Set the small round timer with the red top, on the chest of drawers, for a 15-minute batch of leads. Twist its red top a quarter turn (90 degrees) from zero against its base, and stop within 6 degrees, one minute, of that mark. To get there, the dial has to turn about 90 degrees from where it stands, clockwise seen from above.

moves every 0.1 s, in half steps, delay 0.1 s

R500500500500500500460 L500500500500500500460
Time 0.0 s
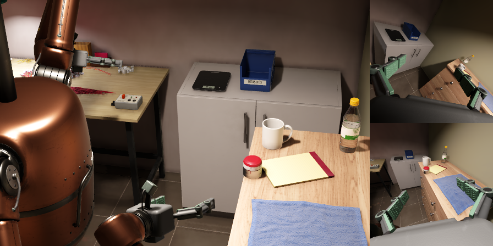C531 R493708497554531578584470454138e398748428 L426698696588532535545471415138e405599665

R502502508500500500460 L508498496500504502460e520498492
R506504518500500502460 L522494488502508506460e552500476
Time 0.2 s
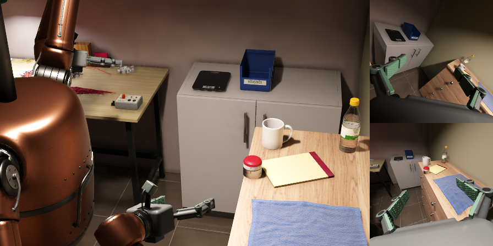C531 R493708497554531578584470454133e398748428 L426698696588532535545471415134e405599665

R514508534502502502460 L544488476504516512460e596502450
R522512548502504504463 L566484464506524518463e622502418
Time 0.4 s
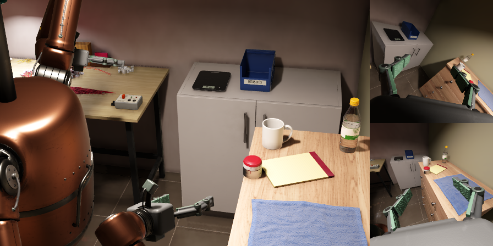C531 R494708499554532578584471454117e398748428 L428698695588534533543472414118e408599664

R528516560504504506500 L582480452506530522500e624498384
R530516568504504506500 L592482444506534526500
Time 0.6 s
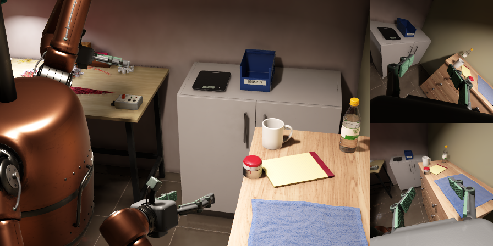C531 R496709503555532577583472452099e400748429 L434696691588538527538476411099e418599657

R530518572504504506500 L596482438506534526500
R528520572504504504500 L600484434508536526500
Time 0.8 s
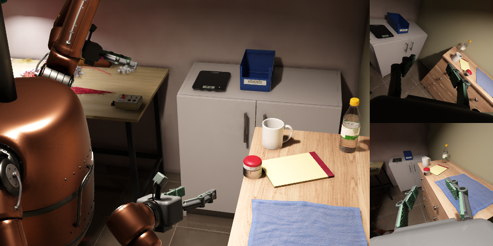C531 R499711510555532577583475451085e403749431 L443695686587545518530480407093e429599645

R530520572504504504500 L604488430508536526500
R530520572504504506500 L604492426508534526500
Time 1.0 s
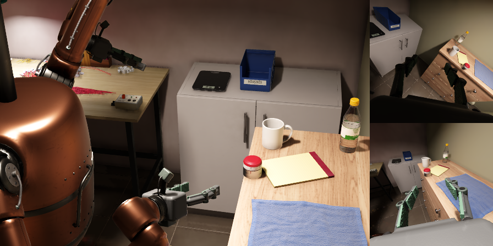C531 R501713516555532577583476450085e407749433 L452693681585552510521485403085e437600630

R530520572504504506500e544512538 L604494424508534524500
R530522572504504506500e542514542 L602498422508532524500
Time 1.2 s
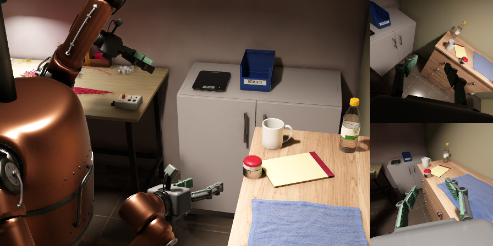C531 R504715523556532577583479449085e411750436 L461693674581559503512488401085e443603615

R530522572504504504500e540514544 L602502420508532522500
R532522572502504506500e540510544 L600506420508530520500
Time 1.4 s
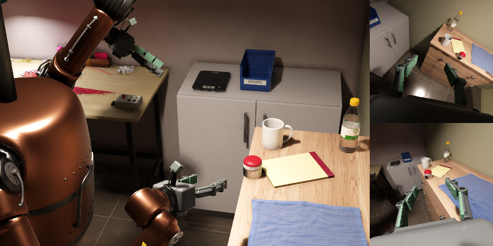C531 R507717529556532576583481447085e414751440 L470693667576565497503491400085e447608601

R532522572502506506500e540510546 L598510420508528518500
R532524570504506506500 L598514418506528518500
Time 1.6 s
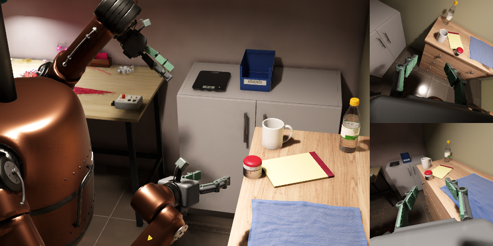C531 R510719535556532576583483446085e418752444 L479693660571570492494494400085e449614589

R532524570504504506500 L596518418506526518500
R532526570504504506500 L596522416506524518500
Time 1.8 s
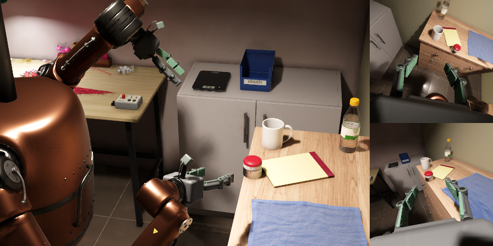C531 R513721542557533575582485444085e422753448 L488695653566574487486495401085e450619580

R534526570504504506500 L594526416506522516500
R532528570504504506500 L592530416506522514500e500556442
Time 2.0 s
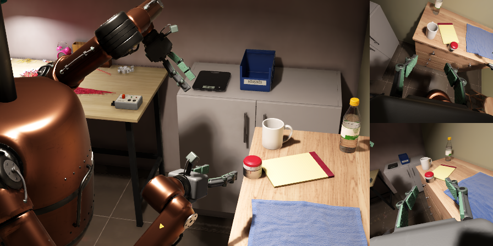C531 R516723548557533575582487444085e425754452 L497697645560578484479496402085e450625573

R532530568504504506500 L590534416506522512500e498552450
R532530566502504504500 L588540416506520512500e500552456
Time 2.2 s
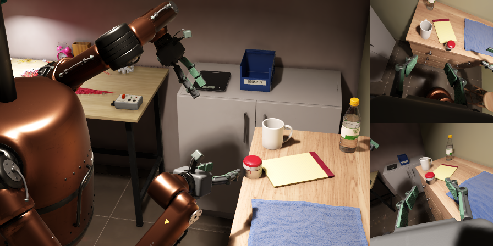C531 R519726554557533575581489442085e428755457 L505700638555581482473497404085e451631567

R534532566504506504500 L586546418506518512500
R536532564504506504500 L584550418506516510500
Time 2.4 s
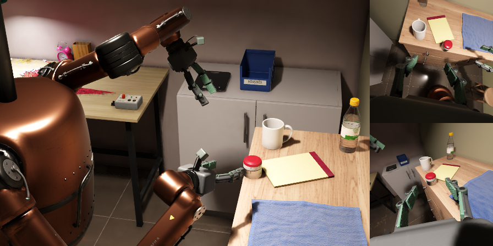C531 R522729560558533574581491441085e430756461 L513703630551584480467498406085e450635563

R536536564504506506500 L580556420506514508500
R536538562502504506500 L578562420506512508500
